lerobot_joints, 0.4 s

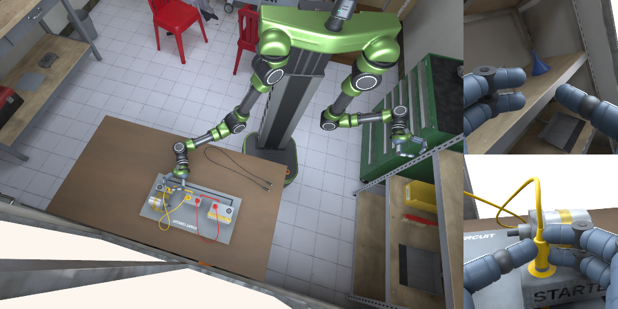R joints 61 17 71 89 -76 -5, 546 -674 931, 91 -42 2, -42 -91 7, 5, tips 0 -11 127, 12 10 130, -12 12 131. L joints 78 -7 133 82 -98 11, 375 531 1123, 92 37 12, 38 -81 -44, 24, tips 0 21 129, 12 -20 131, -12 -20 131. Torso joints 589. Base. Camera 871 -388 2095, -42 2 -91, -3 100 4
{"right_j1.pos": 61.1, "right_j2.pos": 16.7, "right_j3.pos": 71.1, "right_j4.pos": 88.6, "right_j5.pos": -76.2, "right_j6.pos": -5.4, "right_grip.pos": 4, "right_thumb_x.pos": 0.0, "right_thumb_y.pos": -10.8, "right_thumb_z.pos": 127.2, "right_index_x.pos": 11.5, "right_index_y.pos": 10.1, "right_index_z.pos": 129.9, "right_middle_x.pos": -11.5, "right_middle_y.pos": 11.7, "right_middle_z.pos": 130.8, "left_j1.pos": 77.8, "left_j2.pos": -6.7, "left_j3.pos": 133.5, "left_j4.pos": 81.9, "left_j5.pos": -98.1, "left_j6.pos": 10.9, "left_grip.pos": 19, "left_thumb_x.pos": 0.0, "left_thumb_y.pos": 20.9, "left_thumb_z.pos": 129.5, "left_index_x.pos": 11.5, "left_index_y.pos": -20.4, "left_index_z.pos": 131.1, "left_middle_x.pos": -11.5, "left_middle_y.pos": -19.8, "left_middle_z.pos": 130.8, "t1.pos": 588.7, "forward.pos": 0.0, "left.pos": 0.0, "turn_left.pos": 0.0}

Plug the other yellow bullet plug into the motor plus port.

{"right_j1.pos": 61.0, "right_j2.pos": 16.9, "right_j3.pos": 69.2, "right_j4.pos": 88.8, "right_j5.pos": -76.0, "right_j6.pos": -6.8, "right_grip.pos": 0, "right_thumb_x.pos": 0.0, "right_thumb_y.pos": -0.2, "right_thumb_z.pos": 120.3, "right_index_x.pos": 11.5, "right_index_y.pos": 0.7, "right_index_z.pos": 124.8, "right_middle_x.pos": -11.5, "right_middle_y.pos": 1.5, "right_middle_z.pos": 125.1, "left_j1.pos": 77.6, "left_j2.pos": -6.7, "left_j3.pos": 133.6, "left_j4.pos": 81.8, "left_j5.pos": -98.0, "left_j6.pos": 11.1, "left_grip.pos": 19, "left_thumb_x.pos": 0.0, "left_thumb_y.pos": 20.9, "left_thumb_z.pos": 129.4, "left_index_x.pos": 11.5, "left_index_y.pos": -20.4, "left_index_z.pos": 131.0, "left_middle_x.pos": -11.5, "left_middle_y.pos": -19.9, "left_middle_z.pos": 130.8, "t1.pos": 588.1, "forward.pos": 0.0, "left.pos": 0.1, "turn_left.pos": 0.0}
